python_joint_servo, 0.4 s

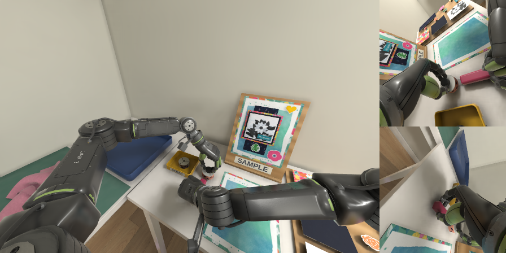R joints 95 1 -106 115 -140 57 -142, 356 161 22, 49 -3 -87, 6 100 0, 20, tips 15 29 124, 24 65 125, 6 64 125, -10 43 56, -22 42 51. L joints 92 50 -95 95 115 -56 -44, 484 152 48, 1 0 -100, -16 99 0, 19, tips 15 -29 124, 23 -64 125, 7 -62 125, -10 -42 56, -22 -42 51. Torso joints 302. Base. Camera 102 45 495, 76 40 -51, 47 -88 0
right.servo_j([1.667, 0.017, -1.851, 2.000, -2.436, 0.992, -2.474])
right.gripper.move(0.020)
right.move_thumb(0.015, 0.029, 0.124)
right.move_index(0.024, 0.065, 0.125)
right.move_middle(0.006, 0.064, 0.125)
right.move_ring(-0.010, 0.043, 0.056)
right.move_little(-0.022, 0.042, 0.051)
left.servo_j([1.601, 0.872, -1.664, 1.664, 2.008, -0.986, -0.760])
left.gripper.move(0.019)
left.move_thumb(0.015, -0.029, 0.124)
left.move_index(0.023, -0.064, 0.125)
left.move_middle(0.007, -0.062, 0.125)
left.move_ring(-0.010, -0.042, 0.056)
left.move_little(-0.022, -0.042, 0.051)
torso.move(0.302)
base.move(0.000, 0.000, 0.000)

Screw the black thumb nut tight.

right.servo_j([1.667, 0.017, -1.851, 2.001, -2.436, 0.994, -2.474])
right.gripper.move(0.006)
right.move_thumb(0.017, 0.052, 0.116)
right.move_index(0.022, 0.053, 0.122)
right.move_middle(0.006, 0.053, 0.121)
right.move_little(-0.021, 0.041, 0.051)
left.servo_j([1.542, 0.608, -1.571, 1.260, 2.196, -1.557, -1.620])
left.gripper.move(0.004)
left.move_thumb(0.014, -0.036, 0.122)
left.move_index(0.023, -0.060, 0.124)
left.move_middle(0.006, -0.057, 0.123)
left.move_little(-0.021, -0.041, 0.051)
